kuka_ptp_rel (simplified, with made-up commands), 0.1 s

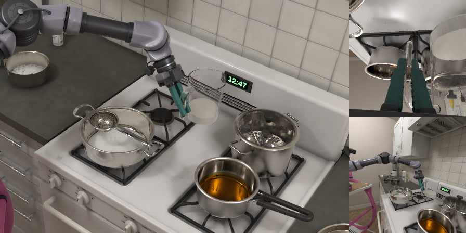R joints -55 67 -66 69 8 64 46, 960 95 180, 38 -49 -79, 82 58 3, 10. Camera 621 -1203 1203, 18 77 -62, 98 -17 7

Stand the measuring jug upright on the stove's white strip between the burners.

PTP_REL {A1 0.66, A2 1.56, A3 0.65, A4 -0.87, A5 0.71, A6 -0.84, A7 1.01}
GRIP(0.0)
